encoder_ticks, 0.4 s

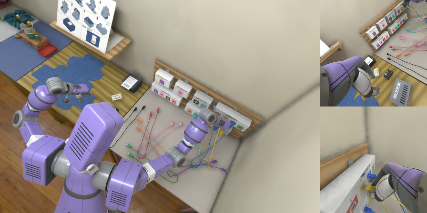R joints 84 39 4 69 -14 -91 83, 591 -630 236, 51 -19 -84, -29 -96 5, 4, tips 17 33 124, 16 59 126, 7 45 62, -10 43 56. L joints 84 59 -22 122 82 -94 15, 459 219 263, 0 -1 -100, -82 57 -1, 15, tips 15 -25 124, 15 -68 125, 6 -43 75, -10 -40 67. Torso joints 387. Base. Camera -33 -281 1251, 51 5 -86, 27 -96 10
3000,2491,2098,2829,1888,1016,2992,4,17,33,124,16,59,126,7,45,62,-10,43,56,3002,2715,1801,3440,2984,976,2216,15,15,-25,124,15,-68,125,6,-43,75,-10,-40,67,387,0,0,2048

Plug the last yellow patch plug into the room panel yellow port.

3007,2490,2095,2819,1886,1021,2993,0,18,46,121,18,45,121,7,45,62,-10,42,56,3001,2715,1801,3440,2984,976,2215,16,15,-25,125,16,-68,126,6,-43,74,-10,-40,67,387,0,0,2048
